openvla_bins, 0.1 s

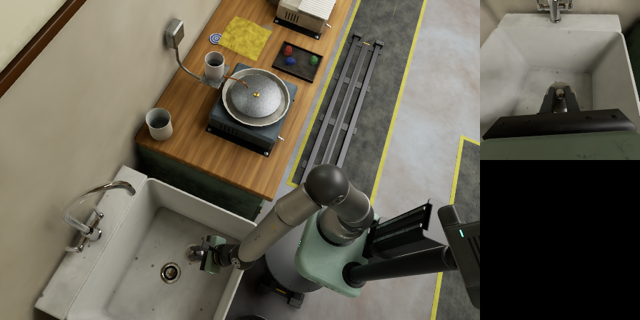R -158 316 1136, -75 13 65, 19 -90 40, 19. Base. Camera 2116, 9 -39 -92

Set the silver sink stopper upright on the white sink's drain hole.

116 128 141 128 128 128 2 128 128 128
